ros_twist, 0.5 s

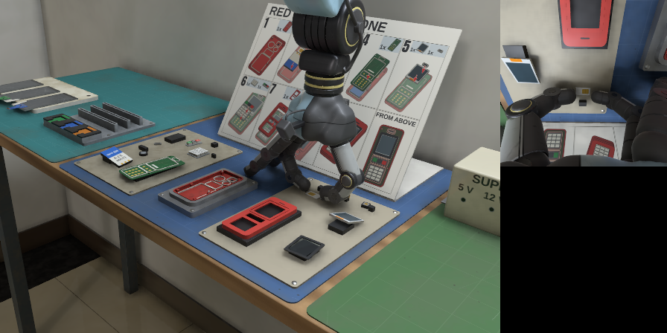R 740 -371 6, 0 0 -100, 37 93 0, 24, tips 0 -25 157, 30 122 159, 0 22 160, -30 122 159. Camera -11 -570 398, 84 35 -41, 40 -92 3

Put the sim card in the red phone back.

twist: {linear: {x: -0.001, y: 0.001, z: -0.001}, angular: {x: 0.00, y: 0.00, z: -0.02}}
gripper: {position: 0.012}
thumb: {thumb_x: 0.000, thumb_y: 0.011, thumb_z: 0.001}
index: {index_x: 0.000, index_y: 0.000, index_z: 0.000}
middle: {middle_x: 0.000, middle_y: -0.014, middle_z: 0.000}
ring: {ring_x: 0.000, ring_y: 0.000, ring_z: 0.000}
